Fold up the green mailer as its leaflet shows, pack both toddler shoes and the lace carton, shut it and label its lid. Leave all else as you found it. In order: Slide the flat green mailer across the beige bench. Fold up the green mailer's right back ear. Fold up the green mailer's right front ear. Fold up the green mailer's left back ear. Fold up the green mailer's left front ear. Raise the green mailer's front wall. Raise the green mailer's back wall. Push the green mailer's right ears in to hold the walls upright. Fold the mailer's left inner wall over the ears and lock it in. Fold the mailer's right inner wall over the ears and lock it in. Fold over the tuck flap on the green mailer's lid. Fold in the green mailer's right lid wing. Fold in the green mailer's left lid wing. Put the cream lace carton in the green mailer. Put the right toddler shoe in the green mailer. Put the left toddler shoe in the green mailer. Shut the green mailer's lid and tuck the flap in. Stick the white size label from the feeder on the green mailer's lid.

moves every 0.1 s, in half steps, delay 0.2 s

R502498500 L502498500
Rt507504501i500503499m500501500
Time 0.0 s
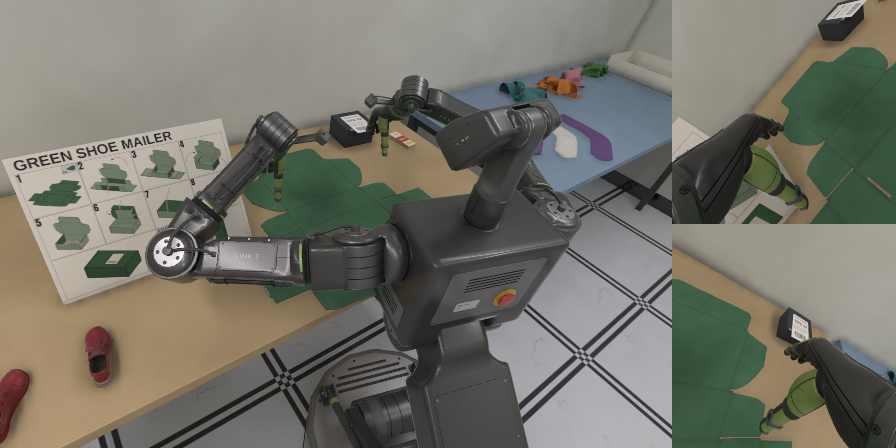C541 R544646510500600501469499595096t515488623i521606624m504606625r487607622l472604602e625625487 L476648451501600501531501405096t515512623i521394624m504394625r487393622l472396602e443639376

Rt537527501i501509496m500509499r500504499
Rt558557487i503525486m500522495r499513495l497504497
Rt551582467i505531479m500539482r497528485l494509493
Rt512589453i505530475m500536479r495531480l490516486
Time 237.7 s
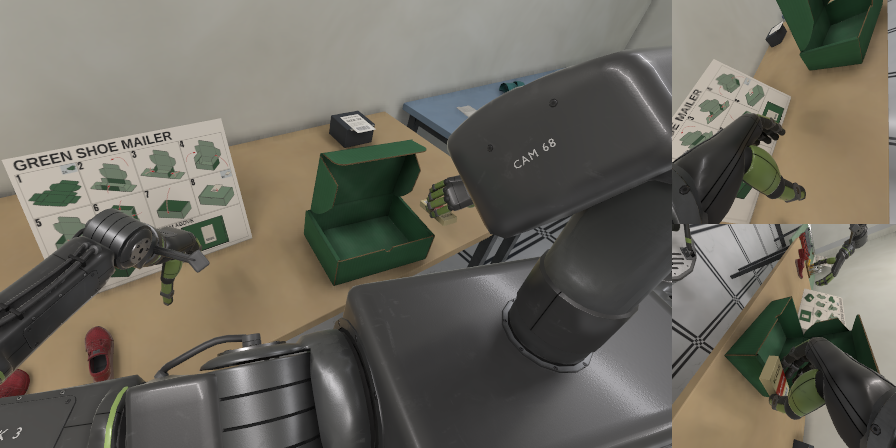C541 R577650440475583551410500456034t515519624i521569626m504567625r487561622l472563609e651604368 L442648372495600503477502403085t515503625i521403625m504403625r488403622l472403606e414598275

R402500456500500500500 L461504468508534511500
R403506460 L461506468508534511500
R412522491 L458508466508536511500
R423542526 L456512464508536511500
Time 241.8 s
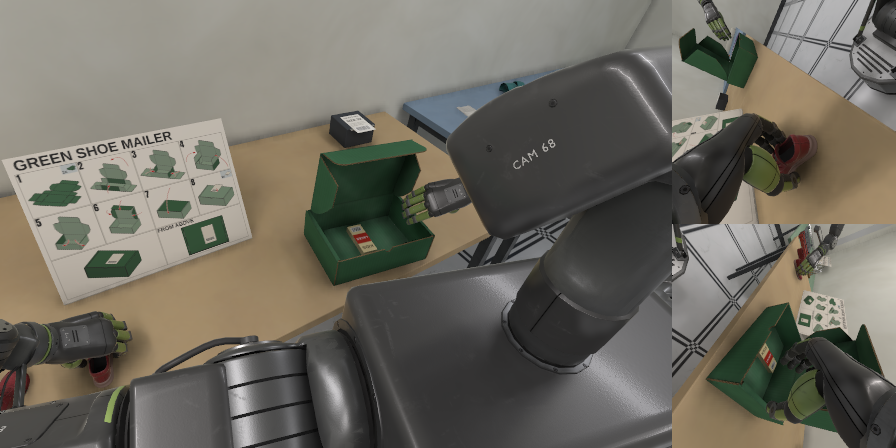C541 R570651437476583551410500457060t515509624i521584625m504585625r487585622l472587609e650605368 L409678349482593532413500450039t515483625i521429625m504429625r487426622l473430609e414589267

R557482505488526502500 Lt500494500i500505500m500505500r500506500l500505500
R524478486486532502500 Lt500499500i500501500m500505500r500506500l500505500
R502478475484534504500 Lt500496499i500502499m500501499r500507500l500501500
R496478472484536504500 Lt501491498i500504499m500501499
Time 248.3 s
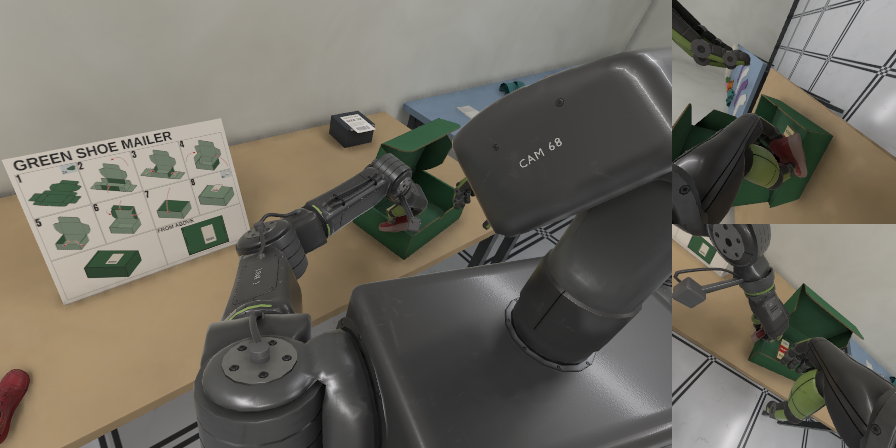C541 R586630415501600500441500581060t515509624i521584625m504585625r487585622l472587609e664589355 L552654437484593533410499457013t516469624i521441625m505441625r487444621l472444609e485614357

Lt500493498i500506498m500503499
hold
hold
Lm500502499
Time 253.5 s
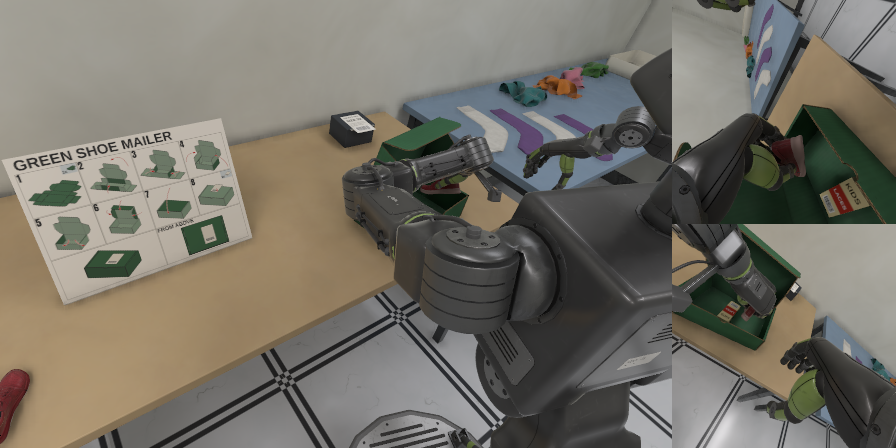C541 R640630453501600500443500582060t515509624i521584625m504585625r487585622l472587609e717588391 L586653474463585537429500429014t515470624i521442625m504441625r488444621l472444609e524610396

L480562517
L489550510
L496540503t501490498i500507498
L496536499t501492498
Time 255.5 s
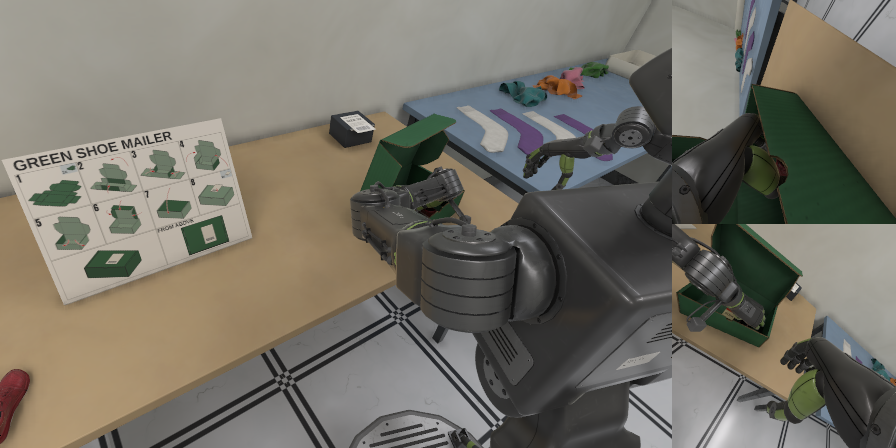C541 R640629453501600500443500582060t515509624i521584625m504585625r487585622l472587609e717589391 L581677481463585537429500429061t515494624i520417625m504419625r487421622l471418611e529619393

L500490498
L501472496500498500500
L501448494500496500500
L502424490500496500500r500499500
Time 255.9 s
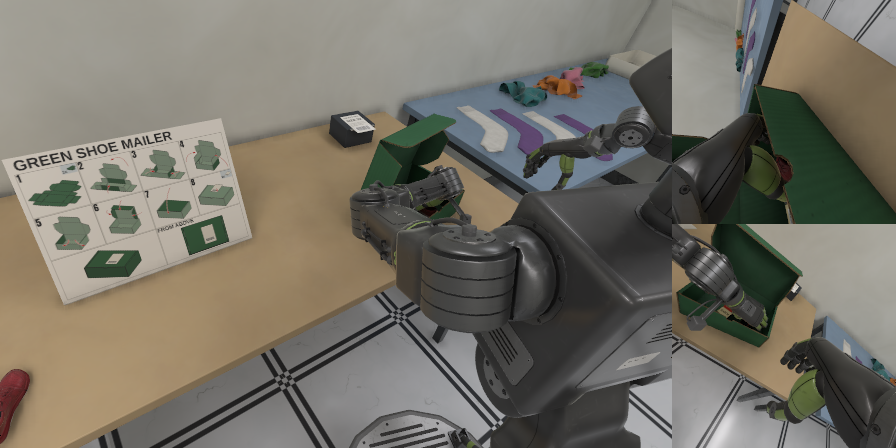C541 R640629453501600500443500582060t515509624i521584625m504585625r487585622l472587609e717589391 L581675481463585537429500429086t514504624i521402625m504403625r487403622l472402606e529619393

L505408479498494498500
L507406456495496495500e471464509
L506418434495498493500e460470502
L488436419493498493500
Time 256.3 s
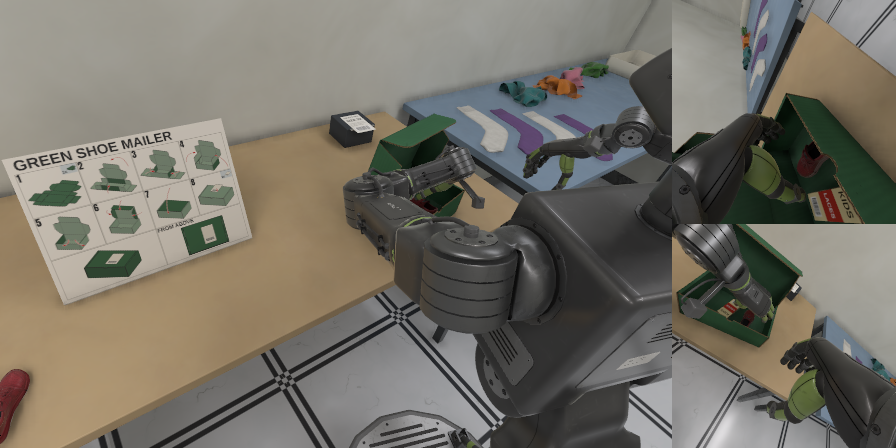C541 R640629453501600500443500582060t515509624i521584625m504585625r487585622l472587609e717589391 L582658477462586535432500427086t514504624i521403625m504403625r487402622l472402606e525614395

L466456410493500493500
L444476410493500495500
L431492409493498495500
L428500412495500495500
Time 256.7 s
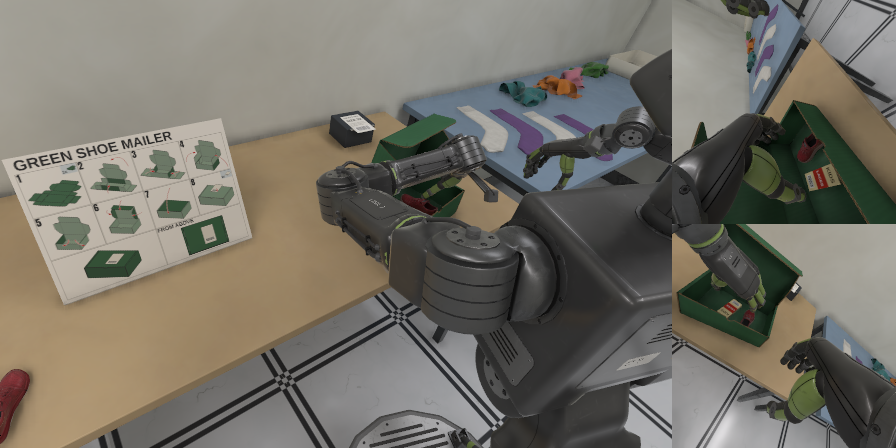C541 R640629452500600500443500582060t515509624i521584625m504585625r487585622l472587609e717589391 L579646460467589532432501427086t514504624i521402625m504403625r487402622l472402606e513610392

L428500414495500495500
L426500412493500497500e421494433
L426500414493500497500e422488427
L422502417495502497500e422484415
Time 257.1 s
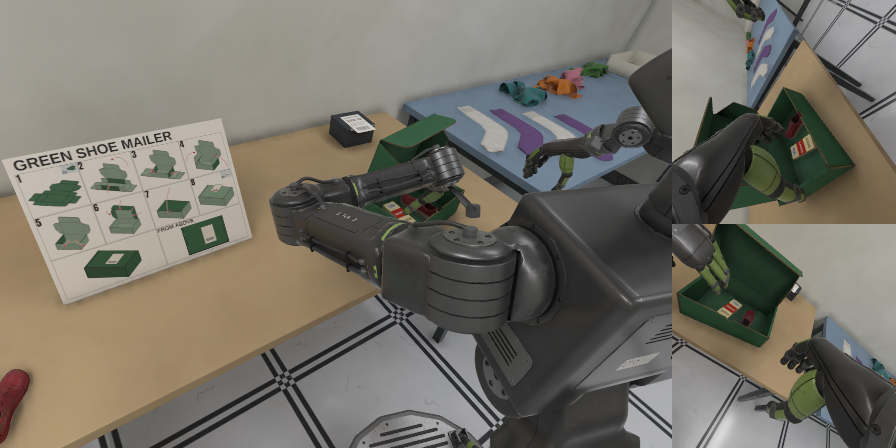C541 R639629452500600500443500582060t515509624i521584625m504585625r487585622l472587609e717589391 L563646441470591529432501427086t514504624i521402625m504403625r487402622l472402606e495612380

L415502424495506497500
L409500433496510499500
L402500440496514499500
L399500449498518498500
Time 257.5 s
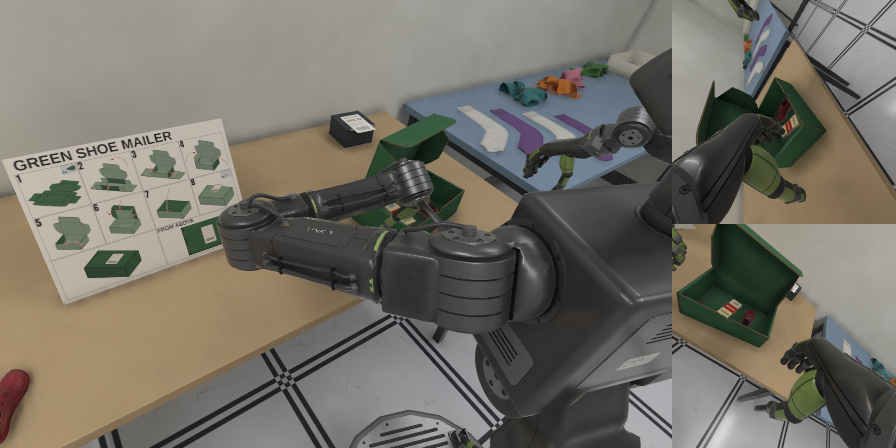C541 R640629452500600500443500582060t515509624i521584625m504585625r487585622l472587609e717588391 L546646424473592527430501429086t514504624i521402625m504403625r487402622l472402606e477608361

R500498498 L396502455498522500500
L394502458498522500500
L394500458500520500500
L394502458500520500500
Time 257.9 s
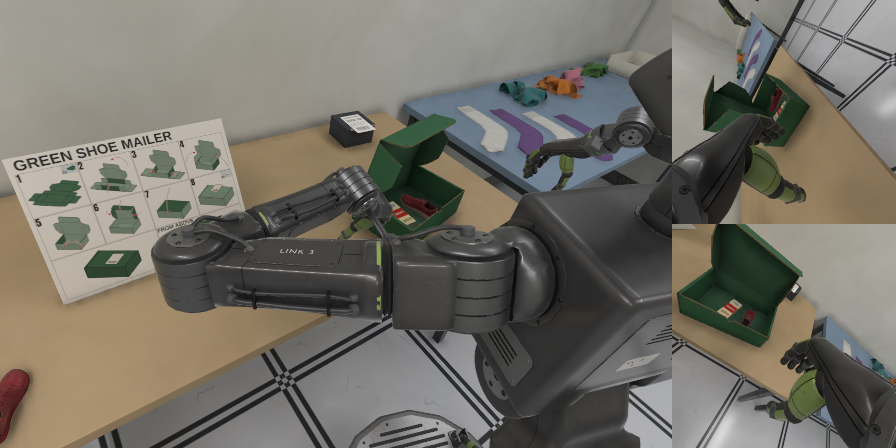C541 R639629452501600500443500582060t515509624i521584625m504585625r487585622l472587609e717588391 L525647413478593530420500440086t514504624i521402625m504403625r487402622l472402606e465597334

L394506458498522500500
L395508460498522500500
L397508459500522500500
L399510459500520500500
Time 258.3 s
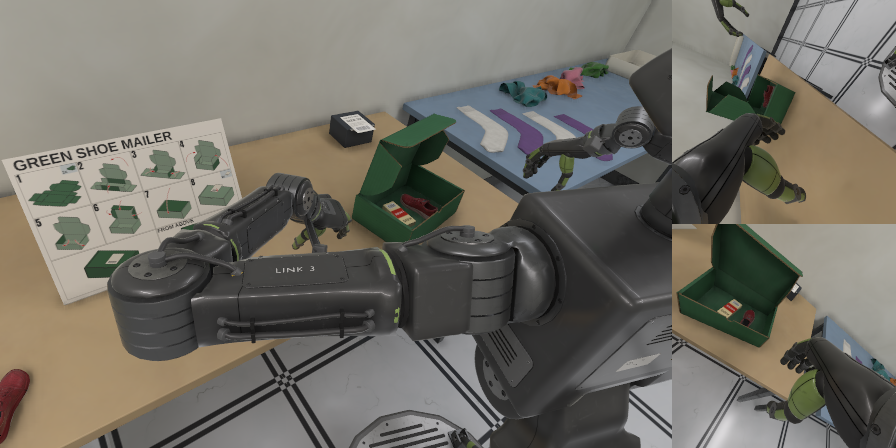C541 R639629452501600500443500582060t515509624i521584625m504585625r487585622l472587609e717589391 L502647404483593533412500452086t514504624i521402625m504403625r487402622l472402606e464586313

L401512459500520500500
L401514459500520500500
L399516459498520500500
L399518461498518500500
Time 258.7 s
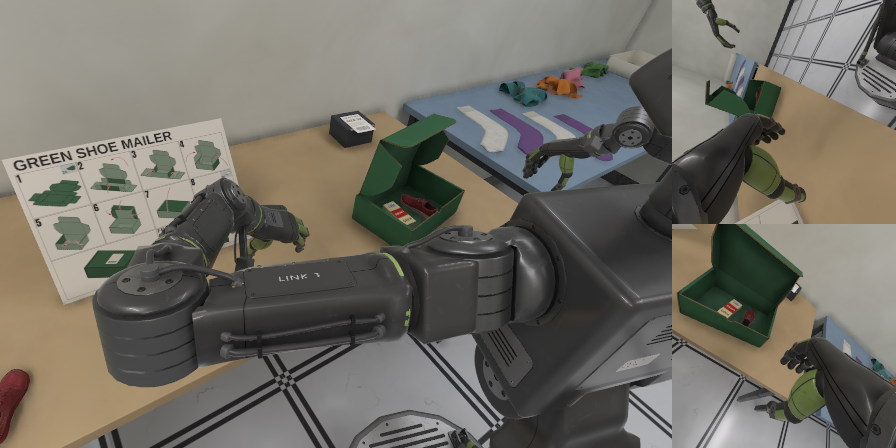C541 R639629452501600500443500582060t515509624i521584625m504585625r487585622l472587609e717589391 L480650396488593535406501466086t514504624i521402625m504403625r487402622l472402606e466581304

L401520461500518502500
L401522461500518502500
L401520461498518500500
L412518465498516500500
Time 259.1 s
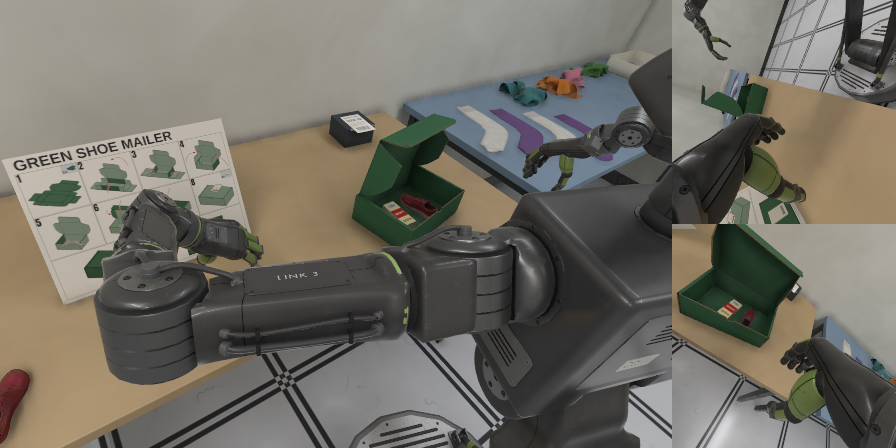C541 R639629452501600500443500582060t515509624i521584625m504585625r487585622l472587609e717588391 L458654387493593537402501479086t514504624i521402625m504403625r487402622l472402606e465582305

L427514471498512502500
L459508484500506502500
L487502494
hold
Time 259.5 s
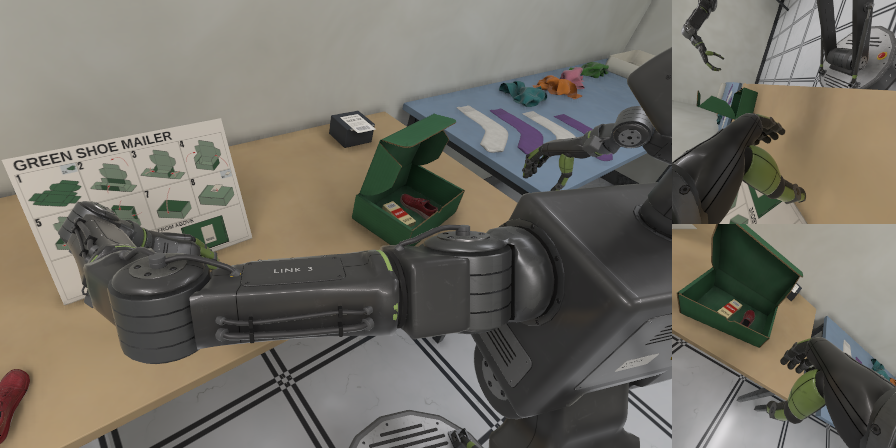C541 R639629452501600500443501582060t515509624i521584625m504585625r487585622l472587609e717588391 L440658380497593537401501489086t514504624i521402625m504403625r487402622l472402606e464587312

hold
hold
L502496500
B499503501
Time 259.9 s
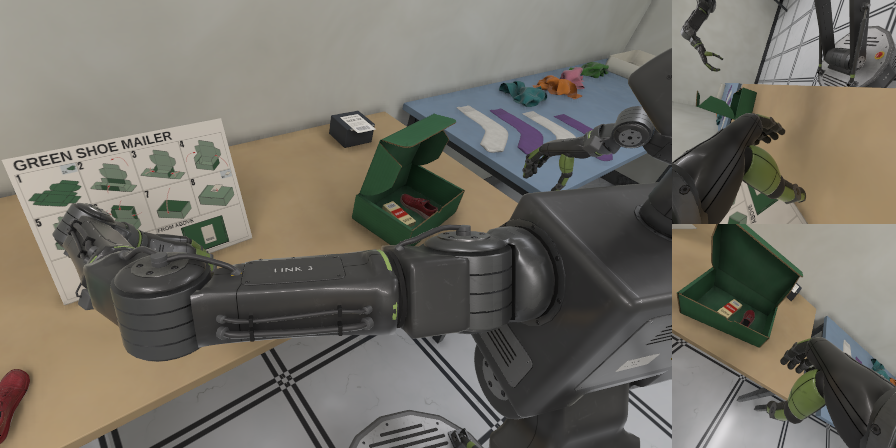C541 R639629452501600500443500582060t515509624i521584625m504585625r487585622l472587609e717588391 L439658380496593538401500489086t514504624i521402625m504403625r487402622l472402606e464588313

B497510503
B494521507
B490533511
B487543514
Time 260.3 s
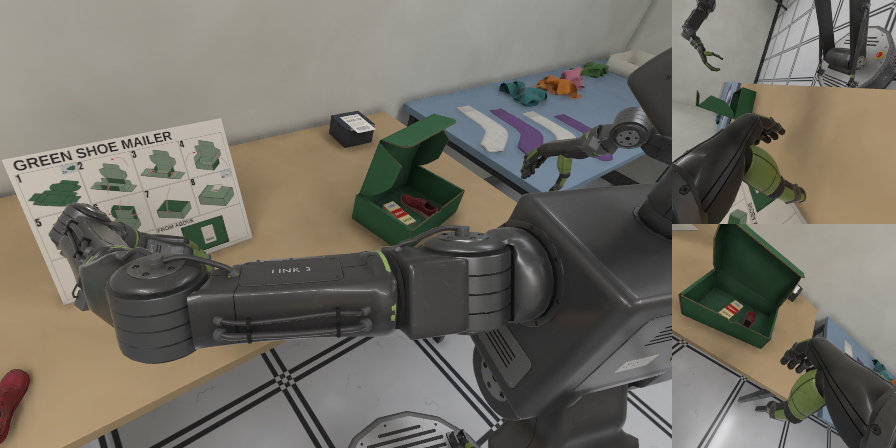C541 R637630452500600500443500582060t515509624i521584625m504585625r487585622l472587609e715588391 L438657378496593537401500489086t514504624i521402625m504403625r487402622l472402606e462588312

B485549516
B484554518
B483557519
B482557519
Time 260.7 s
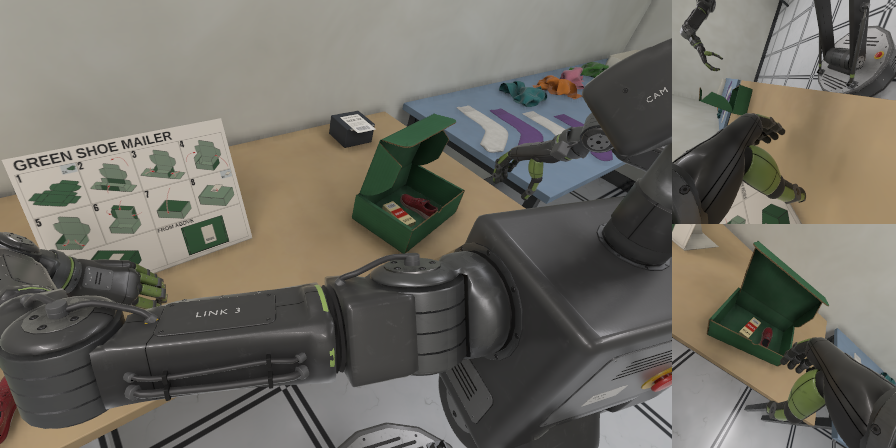C541 R613629442501600500439500579060t515509624i521584625m504585625r487585622l472587609e698588386 L418658360494593537401500484086t514504624i521402625m504403625r487402622l472402606e448588297

B483553518
B485549517
B487543515
B489534512
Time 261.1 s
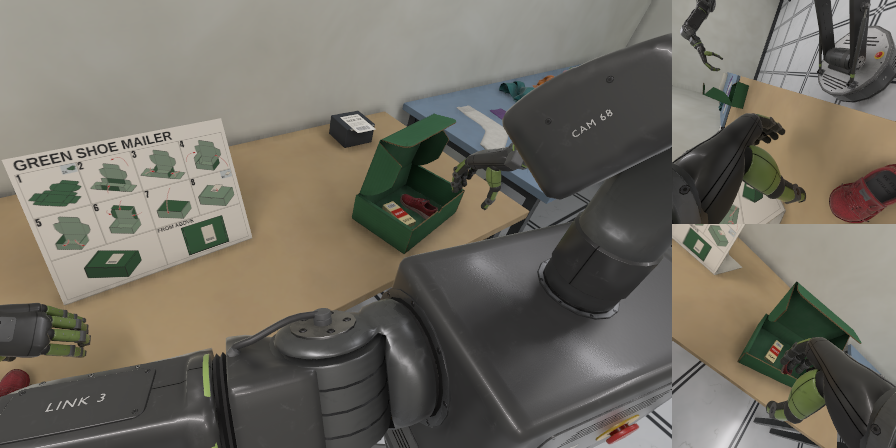C541 R585629429501600500435501576060t515509624i521584625m504585625r487585622l472587609e673588378 L394658336492593537402501479086t514504624i521402625m504403625r487402622l472402606e429588275

B493523508
B497513504
hold
hold
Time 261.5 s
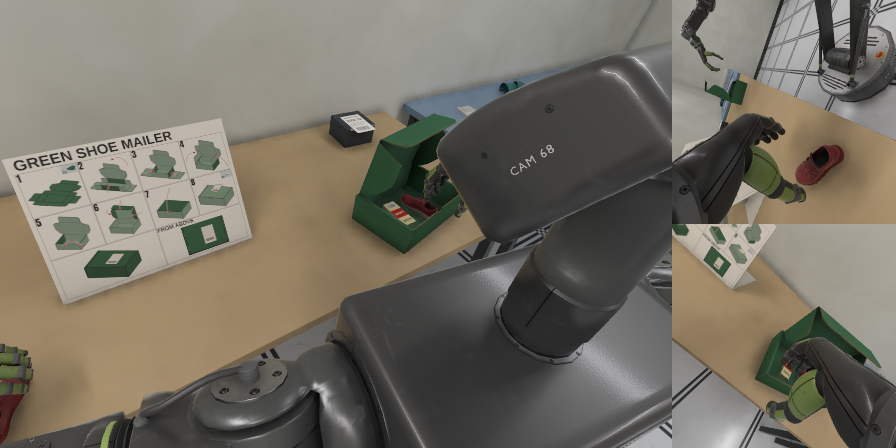C541 R570629421501600500432500574060t515509624i521584625m504585625r487585622l472587609e657588371 L382658321491593537403501476086t514504624i521402625m504403625r487402622l472402606e417588260

hold
hold
hold
hold
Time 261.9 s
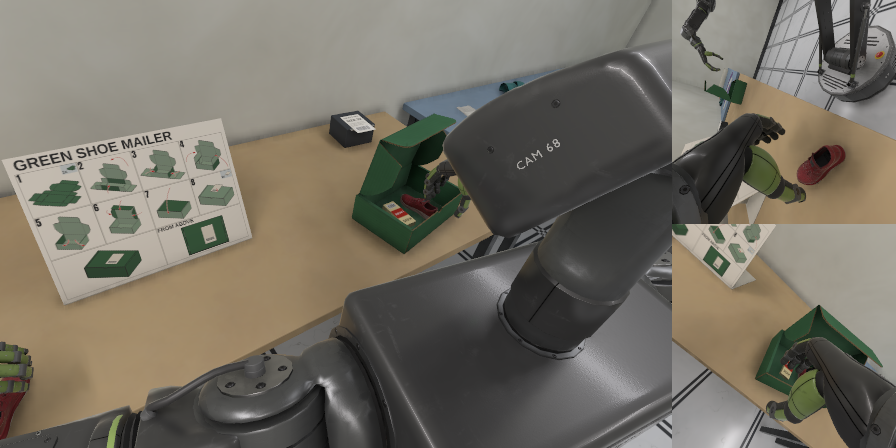C541 R571630422501600500432501574060t515509624i521584625m504585625r487585622l472587609e656588371 L383658322491593537403500476086t514504624i521402625m504403625r487402622l472402606e416588259

hold
hold
hold
L496522503t501495500i500507500m500506500r500505500l500504502
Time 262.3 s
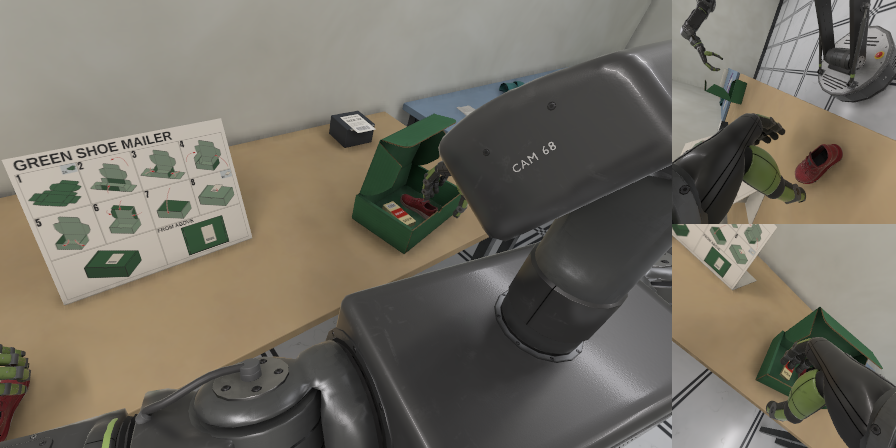C541 R570629421501600500432501574060t515509624i521584625m504585625r487585622l472587609e656589372 L382658322491593537403500476086t514504624i521402625m504403625r487402622l472402606e416588259

L491550505
L493568505t500495500i500507500r500505500
L496570503t500496500i500507500m500505500r500505500l500504502
L500560500t500495500i500507500m500505500r500505500l500504502
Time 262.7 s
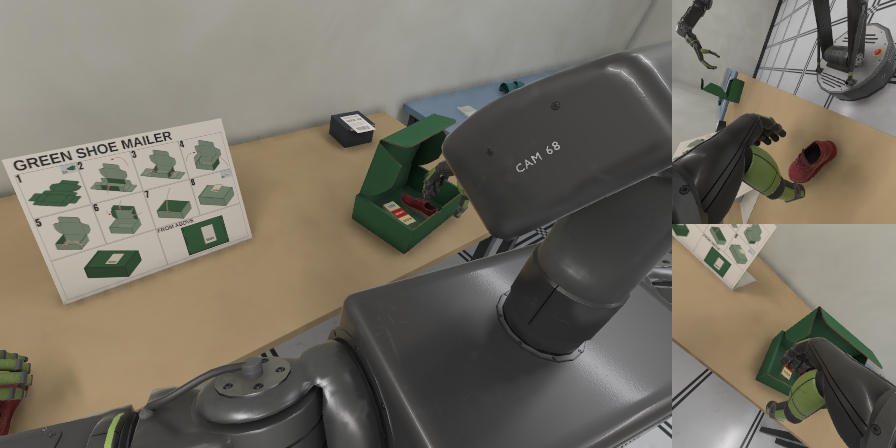C541 R570629421501600500432500574060t515509624i521584625m504585625r487585622l472587609e656589371 L381665323491593537403500476076t515500624i521409625m504408625r487406622l473406607e416591263

L504542497i500506500m500505500r500505500l500504501
L504520497t500496500i500506500m500505500r500505500l500506501
Lt500496500i500506500m500505500r500505500l500504500
Lt500496500i500506500m500505500r500505500l499500499
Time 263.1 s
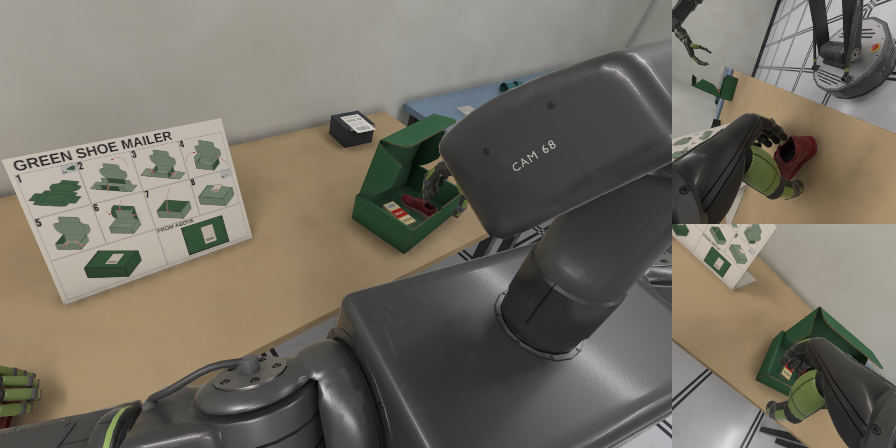C541 R570629421501600500432501574060t515509624i521584625m504585625r487585622l472587609e656589371 L381677323491593537403500476065t515495624i521416625m504413625r487412622l473412610e416598268

Lt500496500i500505500m500505500r500505500l499498498
Lt500495500i500505500m500505500r500505500
Lt500495500i500504500m500505500r500505500
L502498498t500495500i500504500m500505500r500505500l499503499
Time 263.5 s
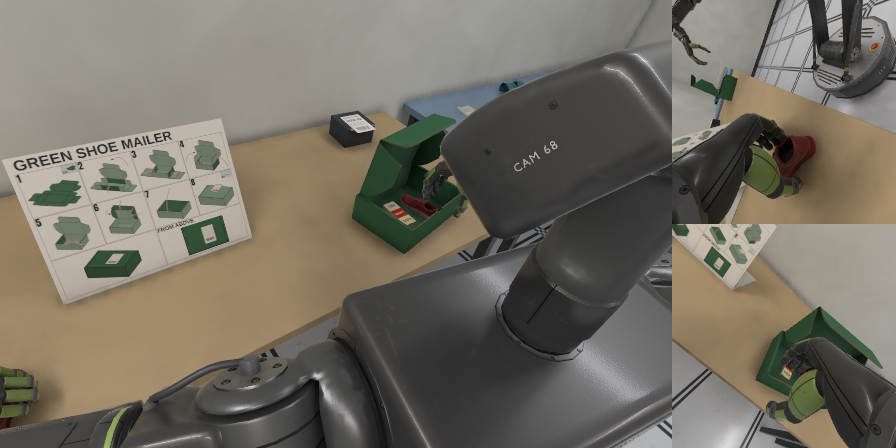C541 R570629421501600500432501574060t515509624i521584625m504585625r487585622l472587609e656588371 L381678323491593537403500476054t515490624i521423625m504419625r487418622l473416610e416599269

Lt500495500i500504500m500505500r500505500l500506500
Lt500496500i500504500m500505500r500505500l500506500
Lt500496500i500504500m500505500r500505500l500506500
Lt500496500i500504500m500505500r500505500l500506500
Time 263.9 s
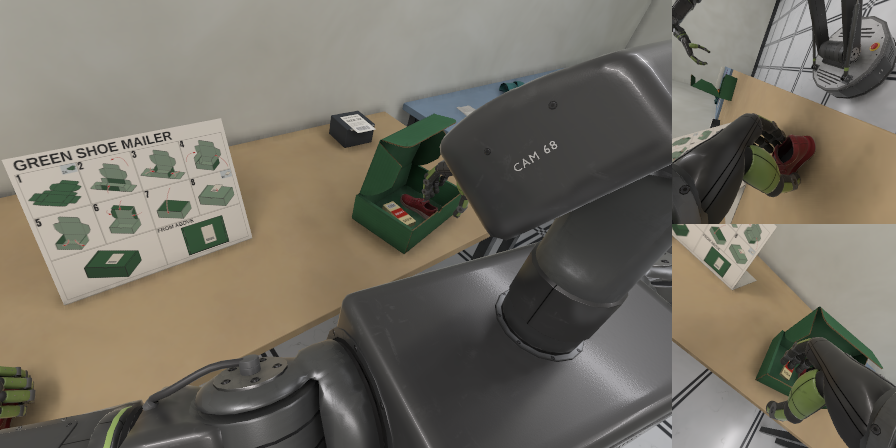C541 R570629421501600500432501574060t515509624i521584625m504585625r487585622l472587609e656589371 L381678323491593537403500475042t515484624i521428625m504426625r487424622l473420609e416599269

Lt500495500i500504500m500505500r500505500l500506500
Lt500495500i500504500m500505500r500505500l500506500
Lt500495500i500504500m500505500r500505500l500505500
Lt499500500i500499500m500505500r500505500l500505500
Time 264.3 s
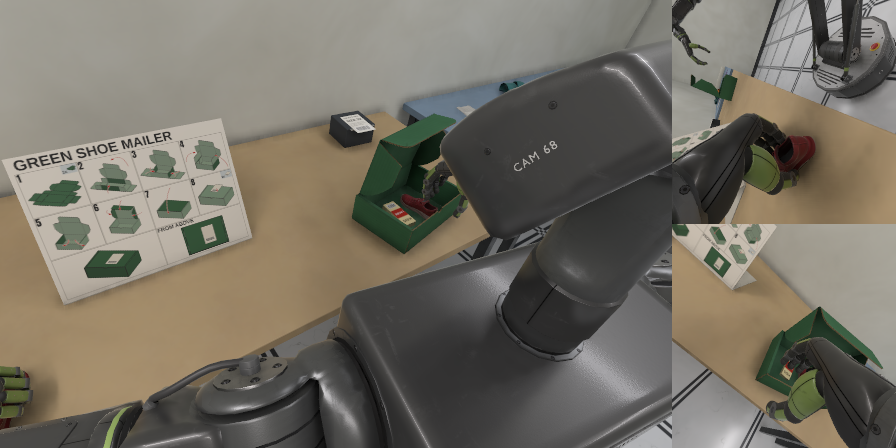C541 R570629421501600500432501574060t515509624i521584625m504585625r487585622l472587609e656589371 L381678323491593537403500475032t515480624i521433625m504432625r487431622l473427609e416599269

Lm500505500r500505500l500505500
L502498500t500498500i500501500m501500500r500501500l500506500
Lt501491499i500504500r500501500l500506500
L502498500t501485497i500507499m500500499r500502499
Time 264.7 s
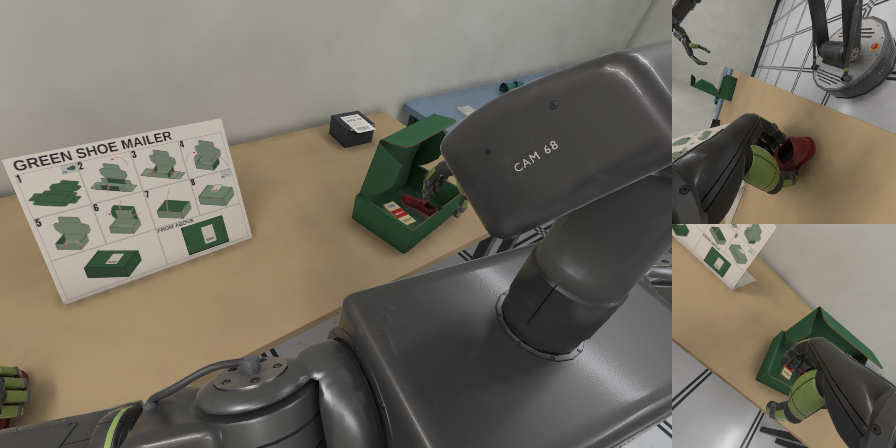C541 R570629421501600500432501574060t515509624i521584625m504585625r487585622l472587609e656589371 L381678323491593537403500476030t515480625i521433625m504437625r487436622l473433609e416599269

Lt501483496i500507498m500503499
L504498499500502500500i500507498r500504499
Li500509498m500505499l500501500
L502476500m500504499
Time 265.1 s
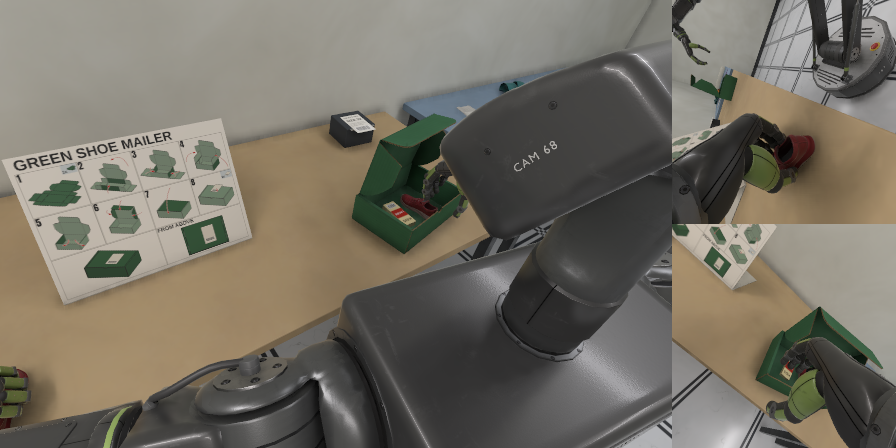C541 R570629421501600500432501574060t515509624i521584625m504585625r487585622l472587609e656589371 L381678323491593537403500476025t515476624i521435625m504436625r487435622l473438609e416599269

L500440500
L500408500r501503499
L502390502
L516390510500498500500
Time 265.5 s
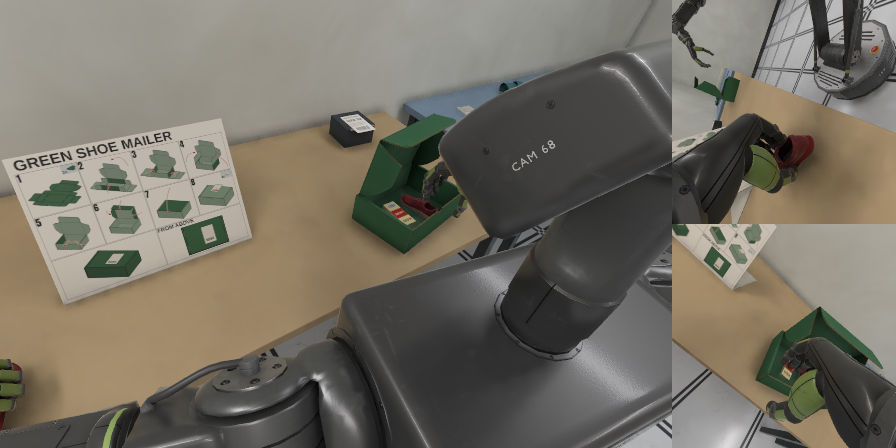C541 R570629421501600500432501574060t515509624i521584625m504585625r487585622l472587609e656589371 L381670323491593537403500476023t516475624i521436626m504438625r487437622l473439609e415596266

L536400523502494502500t500486497i499509497m500504499l500501500
L560422537502492502500
L582452548504490501500
L593476554504488501500
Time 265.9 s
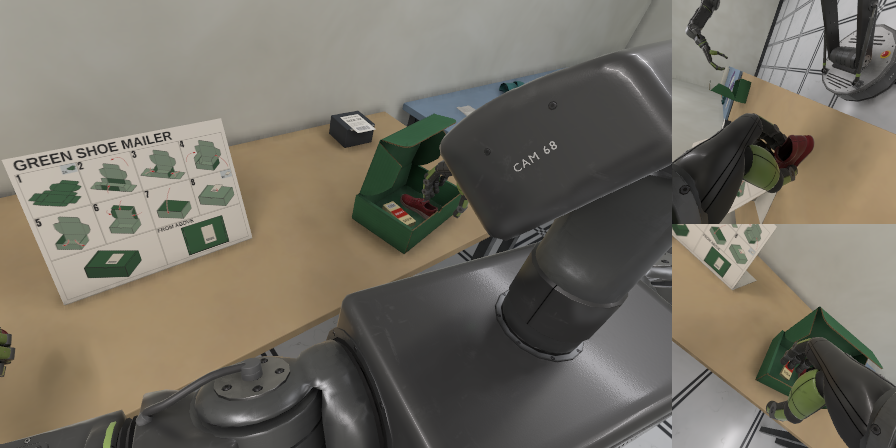C541 R570629421501600500432501574060t515509624i521584625m504585625r487585622l472587609e656588371 L386648327489592537404499474021t516473624i521436625m504439625r488438621l473439609e417586257

L600490557504486501500
L600496559506486501500
L600496559506488501500
L600496557504488501500t500488497i500510497m500504498l500502500
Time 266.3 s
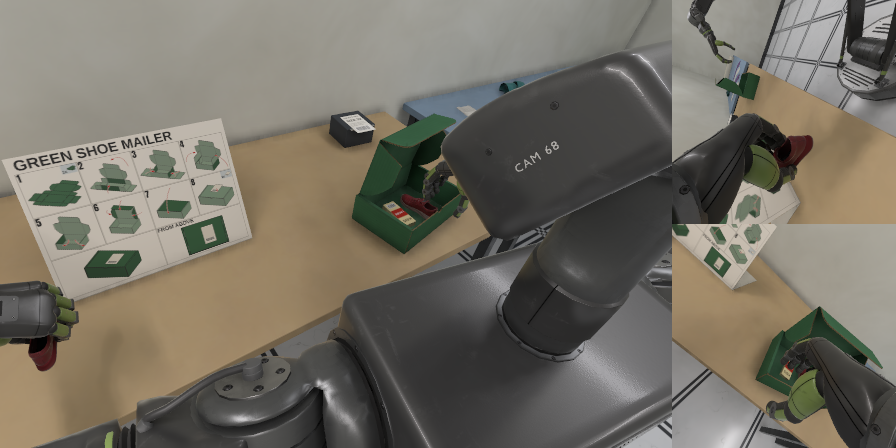C541 R570629421501600500432501574060t515509624i521584625m504585625r487585622l472587609e656589371 L406643339484591537406499465019t515472624i521437625m504439625r488438621l473440609e419581251

L600498557504488501500
L600496557506488501500
L600496559506486501500
L598496560504486501500
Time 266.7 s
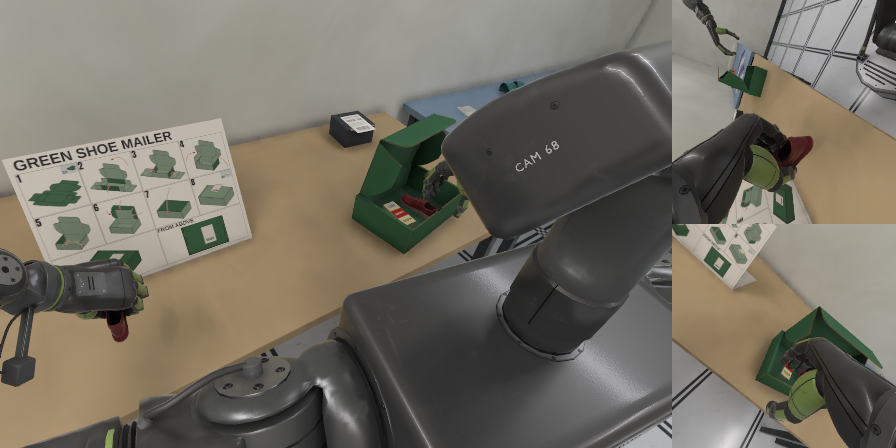C541 R570629421501600500432501574060t515509624i521584625m504585625r487585622l472587609e656589372 L427643352480590538410498456018t515472624i521438625m504440624r488439621l473441609e418582252

L598496558504486501500e486534565
L598496558504486501500e488534579
L600494557505488503500e492540592
L598496558505486503500e500548603
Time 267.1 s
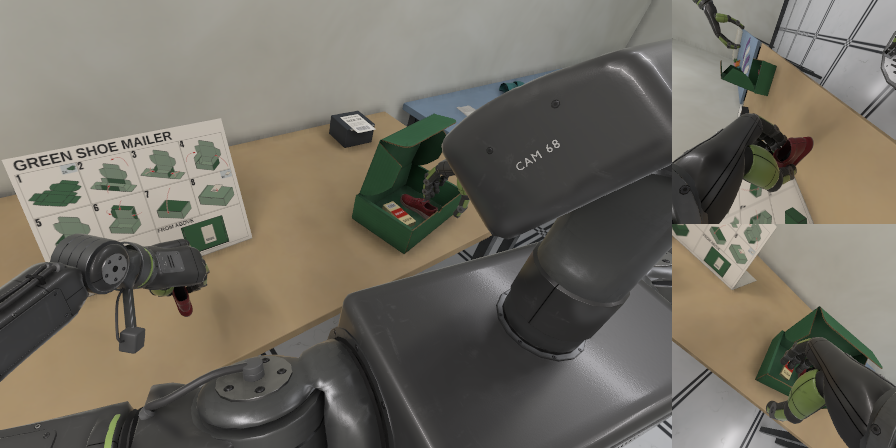C541 R570629421501600500432500574060t515509624i521584625m504585625r487585622l472587609e656588371 L448643365475589538415498447017t515472624i521439625m504440624r488439621l473442609e415589263

L598494558506486501500
L598494556506486501500t501489498i499507498m500503500
L598496556506486501500t501491498
L598496558504486501500
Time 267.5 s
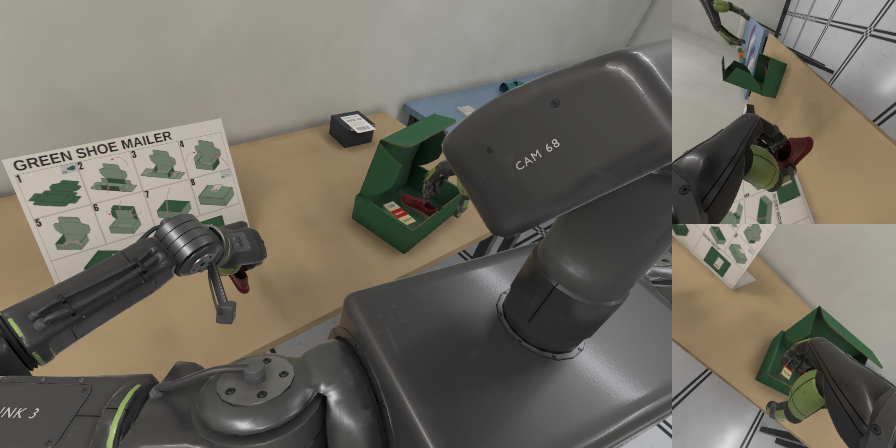C541 R571629421501600500432501574060t515509624i521584625m504585625r487585622l472587609e656588371 L469642378469587538420498440017t515472624i521439625m504440624r488439621l473442609e415599285

L598496558504486501500t501492498i500507498r499500500
L593496552504488501500t501491498e566530611
L582496544504490501500t501489497i500508497m500503498e565518593
L555496530504492501500t501488497i499509497
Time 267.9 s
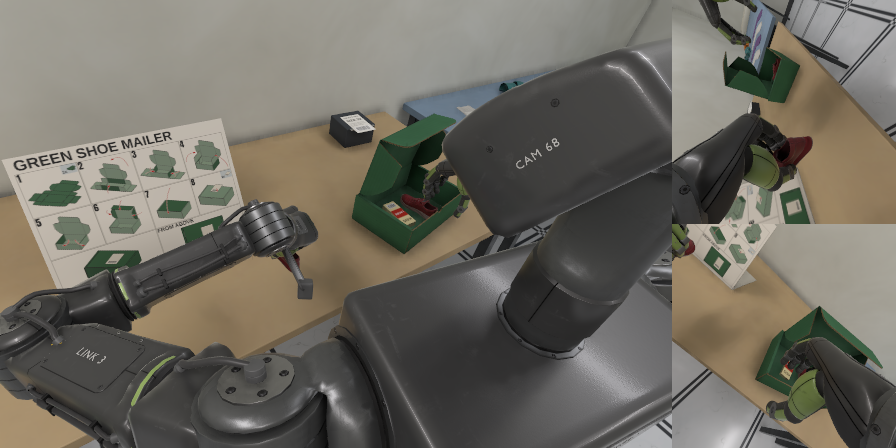C541 R571630421501600500432501574060t515509624i521584625m504585625r487585622l472587609e656588371 L490642391464586537427499432017t515472624i521439625m504440625r488439621l473442609e425610312

L524496512t500492498i499506498
L504498499m501502499
hold
Lt501492498
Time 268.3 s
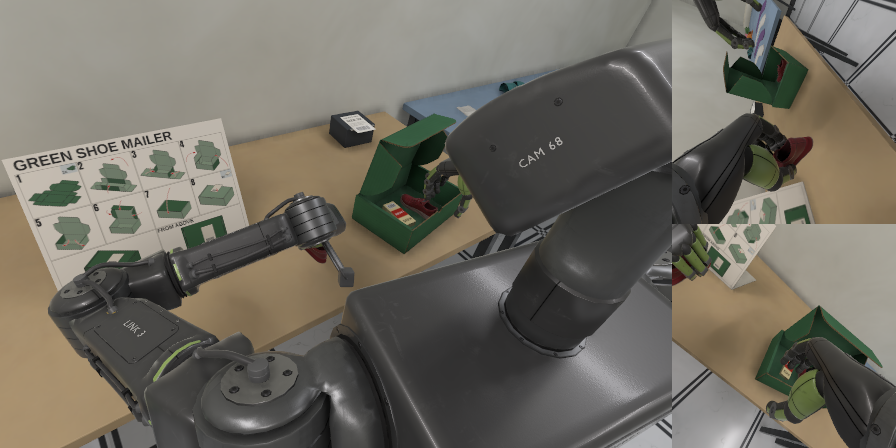C541 R571630422501600500432500574060t515509624i521584625m504585625r487585622l472587609e656588371 L500642397462585537430500428017t515472624i520439625m504440624r487439621l473442609e435613326

hold
hold
L497500496
L495500497
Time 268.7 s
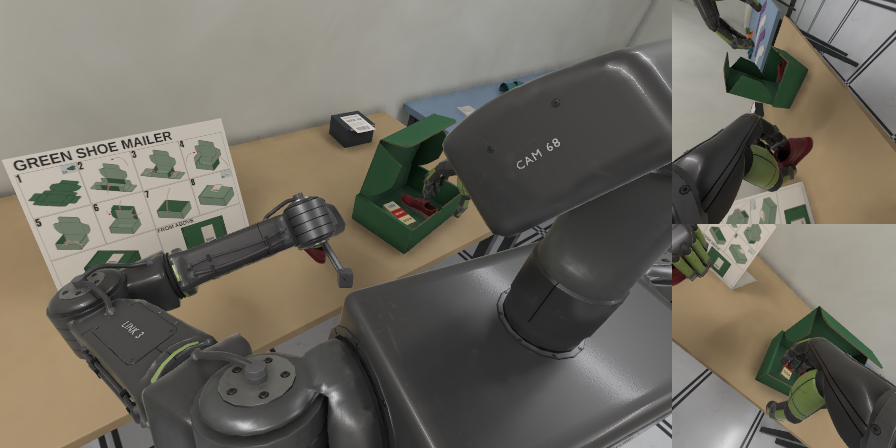C541 R571629421501600500432500574060t515509624i521584625m504585625r487585622l472587609e656588371 L500642397462585537430500428017t514472624i520439625m505440624r487439621l473442609e435613326

hold
hold
hold
B500498500
B501492500
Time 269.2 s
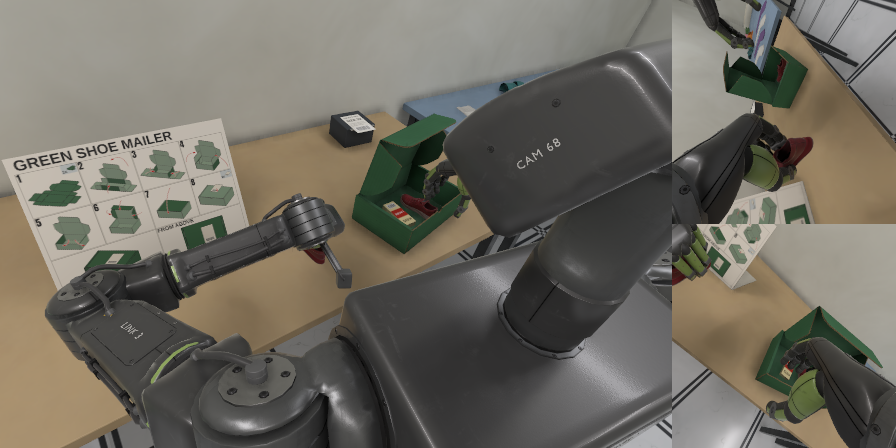C541 R571629421501600500432500574060t515509624i521584625m504585625r487585622l472587609e656588371 L499642397462585537430500428018t514472624i520439625m505440624r487439621l473442609e435613326

B502484501
B503475502
B504467502
B505460502
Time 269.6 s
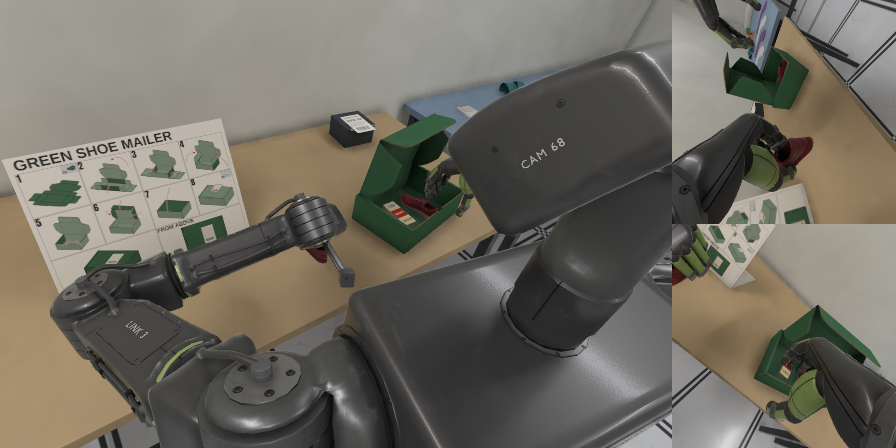C541 R573629423501600500432501573060t515509624i521584625m504585625r487585622l472587609e659588373 L501642398462585537430500428018t514472624i520439625m505440624r487439621l473442609e438613327

B505455502
B506450503
B507445503
B507442503
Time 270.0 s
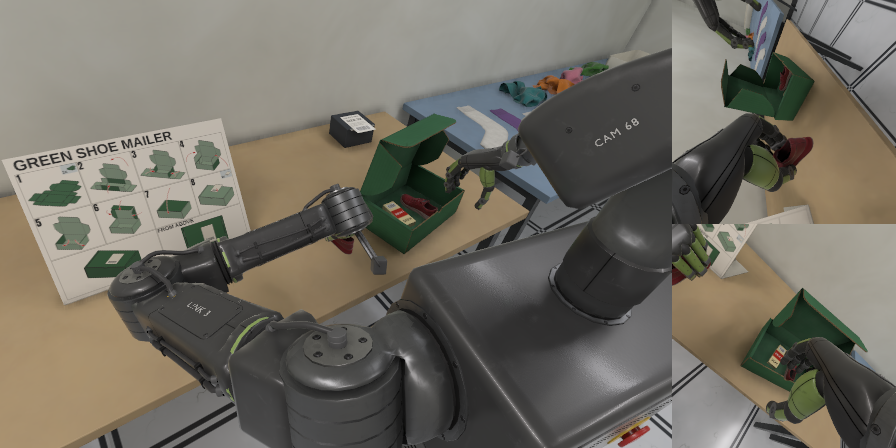C541 R587630432501600500432501573060t515509624i521584625m504585625r487585622l472587609e673588382 L516642406462585537431500428018t514472624i520439625m505440624r487439621l473442609e452613335

B507441503
B507440503
B507441503
B507442503
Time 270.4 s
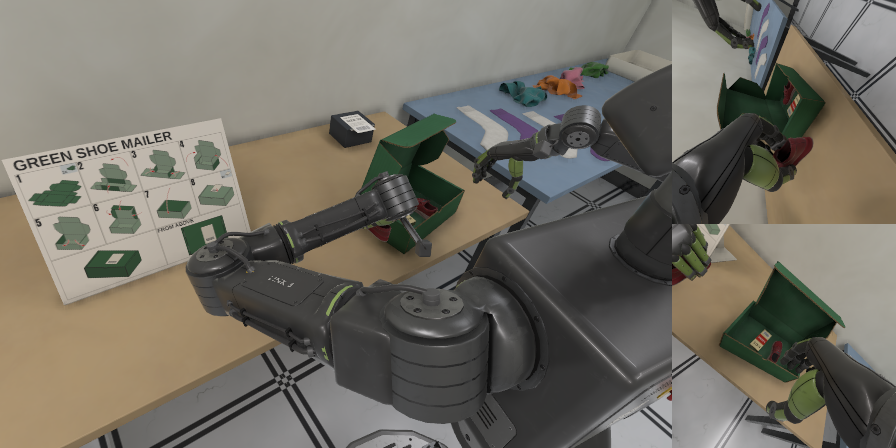C541 R608630444501600500431500572060t515509624i521584625m504585625r487585622l472587609e694588396 L536642418461585536431500427018t514472624i520439625m505440624r487439621l473442609e474613346

B506446503
B506450503
B505455503
B505462502
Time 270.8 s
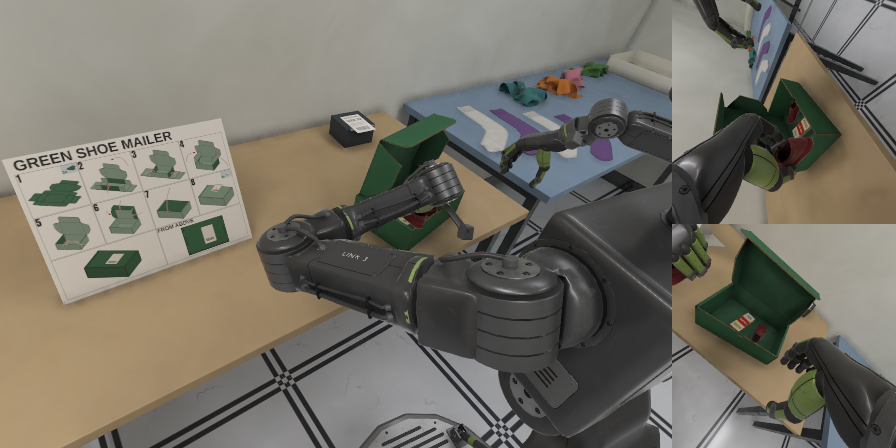C541 R628630458500600500430500572060t515509624i521584625m504585625r487585622l472587609e715588410 L558642431461585536432500427018t514472624i520439625m505440624r487439621l473442609e495613358

B504469502
B503476501
B501484501
hold
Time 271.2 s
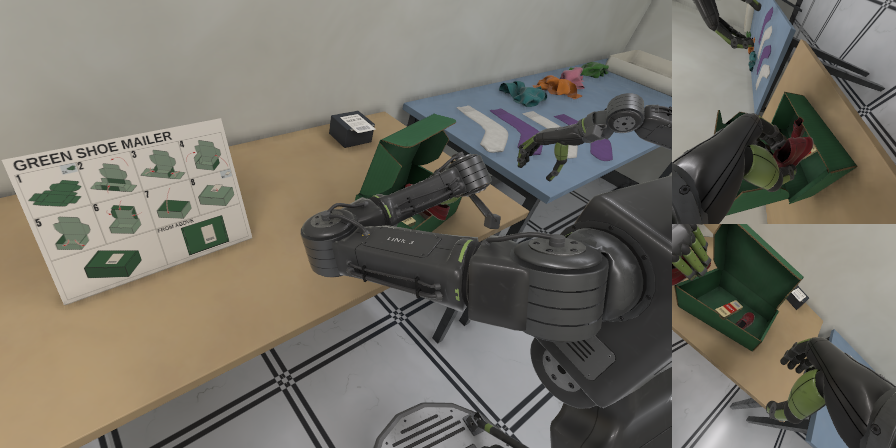C541 R642630467500600500430500571060t515509624i521584625m504585625r487585622l472587609e729588420 L572642440460585536433500426018t514472624i520439625m505440624r487439621l473442609e509613366

hold
hold
hold
hold
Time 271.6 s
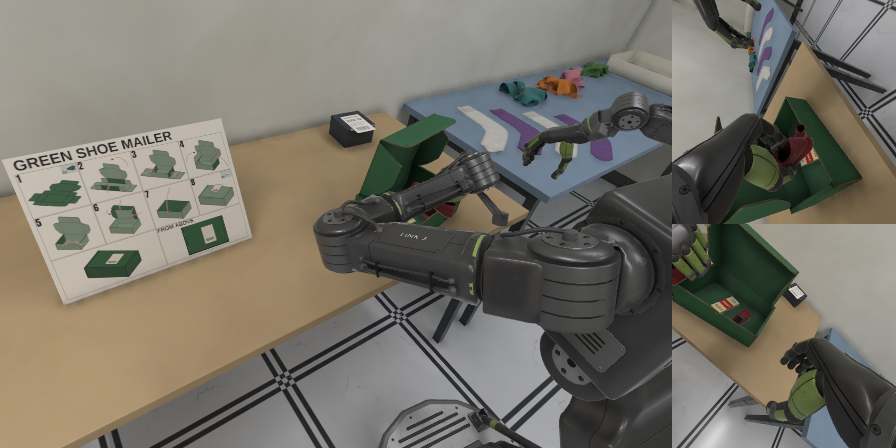C541 R646629469500600500430500571060t515509624i521584625m504585625r487585622l472587609e732588422 L575642441460585536433500426018t514472624i520439625m505440624r487439621l473442609e513613368

hold
Lt502491498
hold
hold
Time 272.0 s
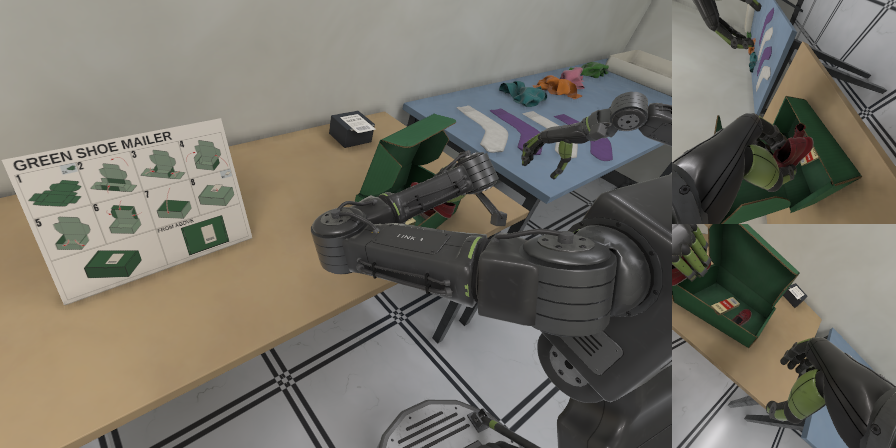C541 R645630469501600500430500571060t515509624i521584625m504585625r487585622l472587609e732588421 L575642441461585536433500426018t514472624i520439625m505440624r487439621l473442609e513613368

hold
L477510522498500502500
L455524547496502503500
L442538557494502503500
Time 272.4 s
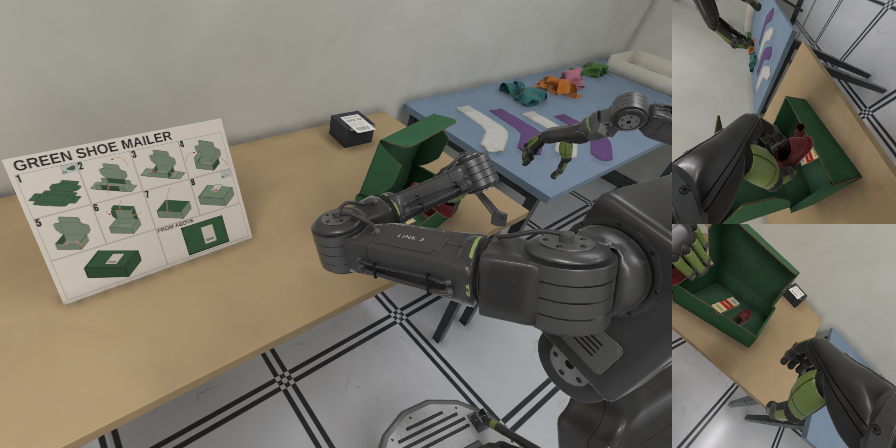C541 R645629469501600500430500571060t515509624i521584625m504585625r487585622l472587609e732588422 L575642441461585536433500426018t515472624i520439625m505440624r487439621l473442609e513613368

L443550553494500503500t501490498i500507498m499502500r501500500
L454566543494500501500t501489497i500508497
L467576533492500499500t502487497i500509497m500503499
L477574524492500499500
